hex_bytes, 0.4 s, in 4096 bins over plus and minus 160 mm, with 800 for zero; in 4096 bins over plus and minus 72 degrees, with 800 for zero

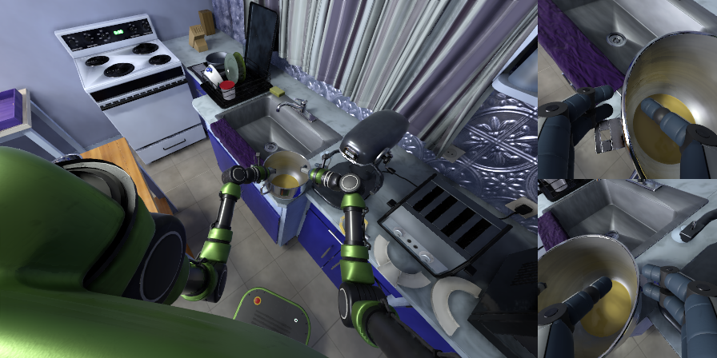R 186 679 539, -11 59 80, 99 13 4, 33, tips 0 -26 146, 12 24 147, -12 24 147. L -20 733 575, 17 67 73, 98 -7 -17, 30, tips 0 24 145, 12 -23 146, -12 -23 147. Base. Head 23 55. Camera 1786, 0 82 57, 100 0 0

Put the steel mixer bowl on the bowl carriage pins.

800800800800800800BBC8008008008008008008008008008338057D8800800800BB1800800800800800800800800800800800800800800
